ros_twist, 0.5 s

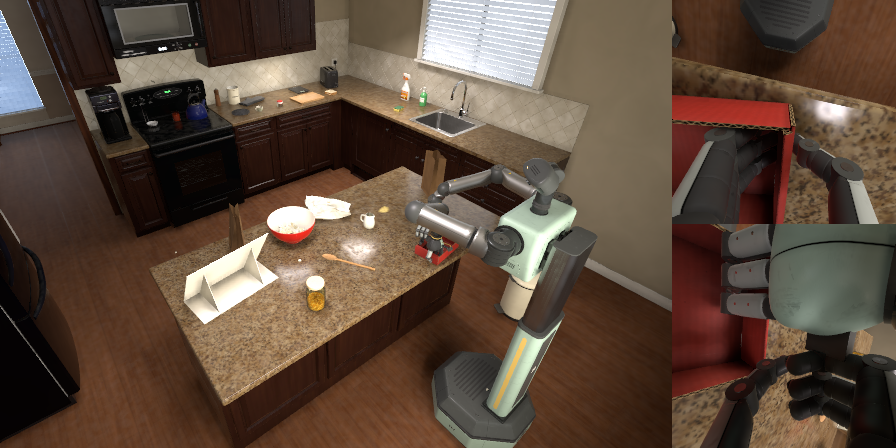R 537 79 1009, -26 64 -72, -26 67 69, 0, tips 0 0 145, 23 11 108, 0 11 108, -23 11 108. L 457 70 935, 1 -1 -100, -11 99 -1, 6, tips 0 12 143, 23 -13 145, 0 -13 146, -23 -13 145. Base. Camera -435 1450 2303, 63 -51 -59, -63 -78 0

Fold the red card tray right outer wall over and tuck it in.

right_twist: {linear: {x: 0.001, y: 0.000, z: -0.016}, angular: {x: 0.00, y: 0.00, z: 0.00}}
right_gripper: {position: 0.000}
right_thumb: {thumb_x: 0.000, thumb_y: 0.000, thumb_z: 0.000}
right_index: {index_x: 0.000, index_y: 0.000, index_z: 0.000}
right_middle: {middle_x: 0.000, middle_y: 0.000, middle_z: 0.000}
right_ring: {ring_x: 0.000, ring_y: 0.000, ring_z: 0.000}
left_twist: {linear: {x: 0.000, y: -0.001, z: 0.000}, angular: {x: 0.00, y: 0.00, z: 0.00}}
left_gripper: {position: 0.000}
left_thumb: {thumb_x: 0.000, thumb_y: 0.000, thumb_z: 0.000}
left_index: {index_x: 0.000, index_y: 0.000, index_z: 0.000}
left_middle: {middle_x: 0.000, middle_y: 0.000, middle_z: 0.000}
left_ring: {ring_x: 0.000, ring_y: 0.000, ring_z: 0.000}
cmd_vel: {linear: {x: 0.000, y: 0.000}, angular: {z: 0.000}}
